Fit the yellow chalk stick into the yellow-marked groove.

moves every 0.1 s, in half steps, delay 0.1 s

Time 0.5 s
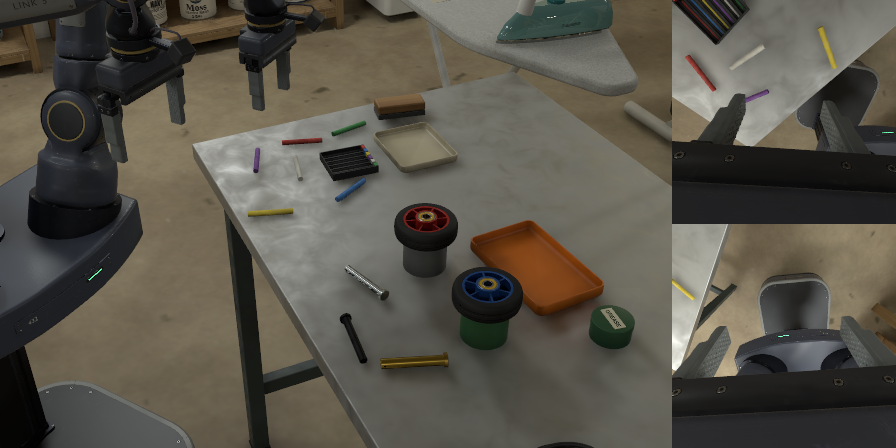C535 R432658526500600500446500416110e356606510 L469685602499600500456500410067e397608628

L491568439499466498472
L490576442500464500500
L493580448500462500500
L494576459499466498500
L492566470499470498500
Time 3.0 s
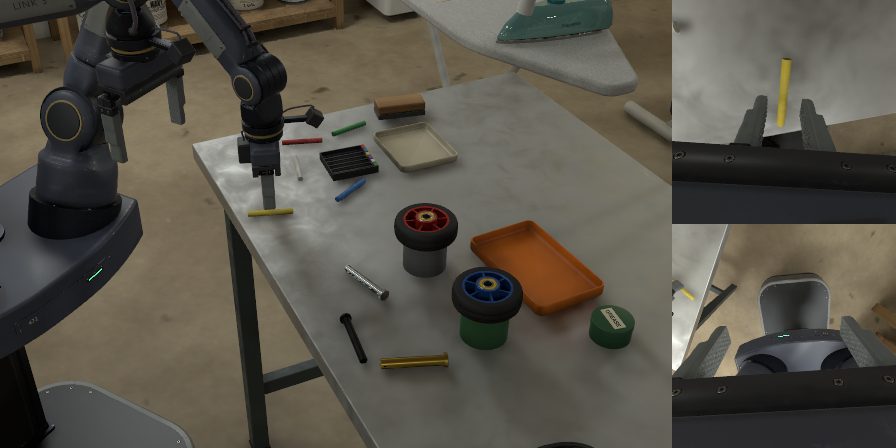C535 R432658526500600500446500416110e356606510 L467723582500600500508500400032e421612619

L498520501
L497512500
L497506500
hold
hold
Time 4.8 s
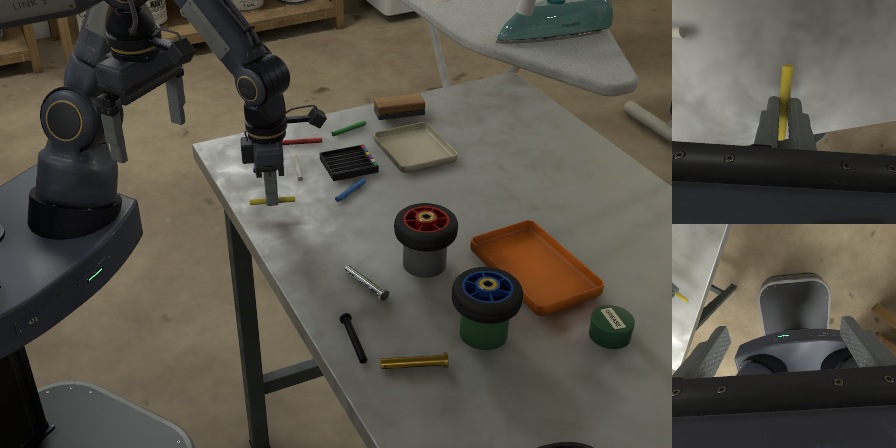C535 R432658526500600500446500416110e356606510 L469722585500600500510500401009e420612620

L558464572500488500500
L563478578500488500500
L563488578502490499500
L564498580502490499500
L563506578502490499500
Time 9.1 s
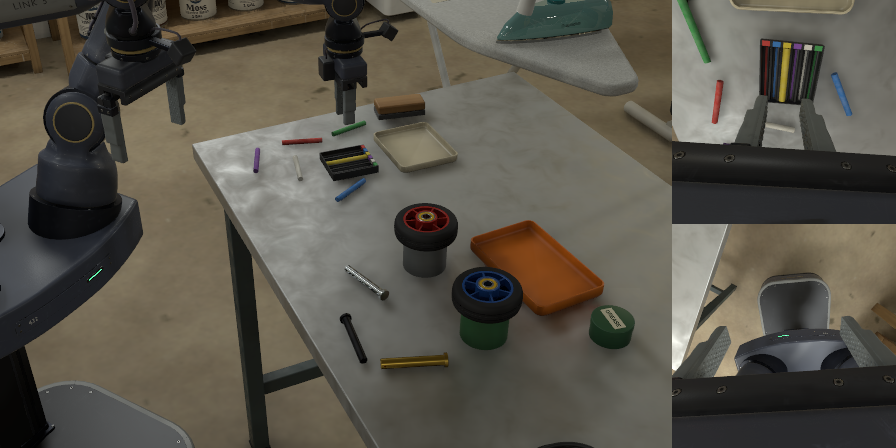C535 R432658526500600500446500416110e356606510 L501704624499600500531500405032e428617623

hold
hold
hold
hold
hold
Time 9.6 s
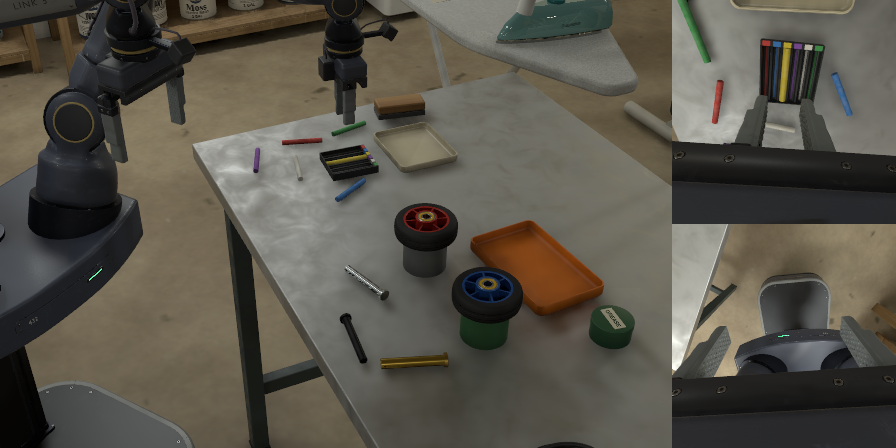C535 R432658526500600500446500416110e356606510 L501704624499600500531500405032e428617623

hold
hold
hold
hold
hold
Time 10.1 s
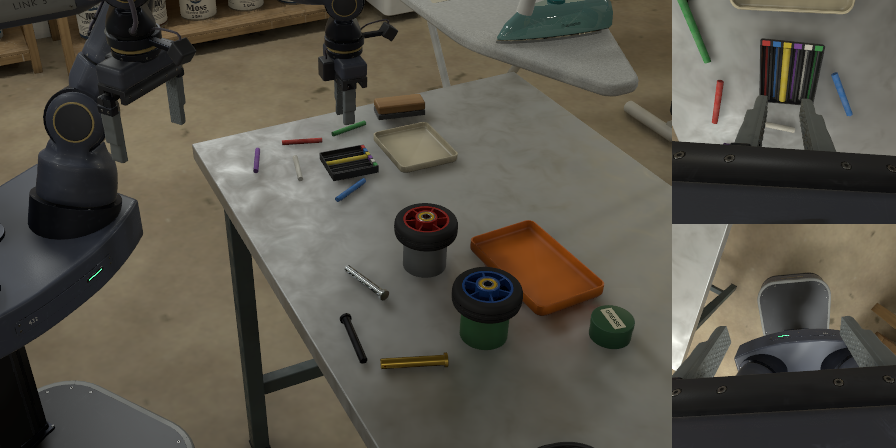C535 R432658526500600500446500416110e356606510 L501705624499600500531500405032e428617623

done
